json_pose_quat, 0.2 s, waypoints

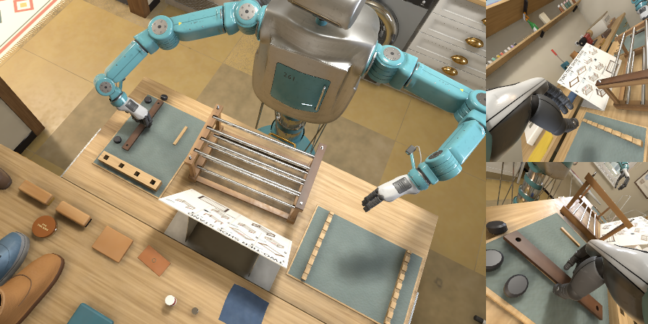R 408 -531 35, 0 0 -100, 6 100 0, 22, tips 15 21 124, 15 73 126, 6 43 74. L 488 339 283, 23 -19 -95, -73 62 -30, 20, tips 15 -29 124, 21 -64 125, 4 -64 125. Base. Camera 971 71 1271, -41 -12 -90, -39 92 5
{"right": {"position": [0.408, -0.531, 0.035], "rotation": [0.002, 0.032, 0.999, 0.001], "gripper": 0.022, "thumb": [0.015, 0.021, 0.124], "index": [0.015, 0.073, 0.126], "middle": [0.006, 0.043, 0.074]}, "left": {"position": [0.488, 0.339, 0.283], "rotation": [0.063, -0.415, 0.897, -0.137], "gripper": 0.020, "thumb": [0.015, -0.029, 0.124], "index": [0.021, -0.064, 0.125], "middle": [0.004, -0.064, 0.125]}, "base": [0.000, 0.000, 0.000]}

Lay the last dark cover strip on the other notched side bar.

{"right": {"position": [0.408, -0.531, 0.031], "rotation": [0.002, 0.032, 0.999, 0.000], "gripper": 0.014, "thumb": [0.015, 0.027, 0.124], "index": [0.015, 0.067, 0.126], "middle": [0.006, 0.044, 0.074]}, "left": {"position": [0.488, 0.339, 0.284], "index": [0.021, -0.065, 0.125], "middle": [0.004, -0.065, 0.125]}}
